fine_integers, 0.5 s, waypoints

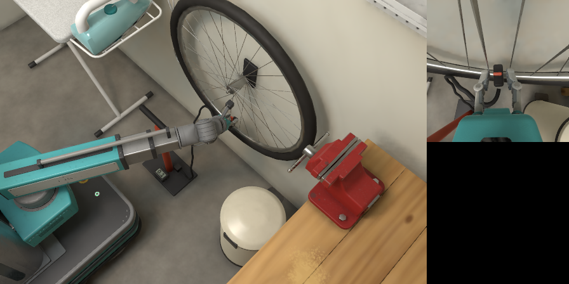R 757 -274 501, 78 11 -62, 14 -99 0, 28. Camera 144 -825 1880, 32 34 -89, 72 -70 -1
75692,-27393,50118,-27671,-1895,-13414,2790

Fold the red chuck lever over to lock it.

71695,-27686,50195,-27695,-1895,-13378,6788
